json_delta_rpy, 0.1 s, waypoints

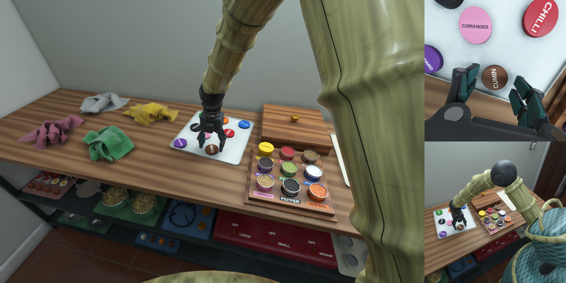R 713 15 862, 0 0 -100, -26 -97 0, 71. Base. Head 1 41. Camera 134 1 1382, 75 2 -66, 2 -100 0

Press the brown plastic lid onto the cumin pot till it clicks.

{"arm": {"position": {"x": 0.1, "y": 0.7, "z": -13.0}}, "head": {"pan": -0.4, "tilt": -0.1}}
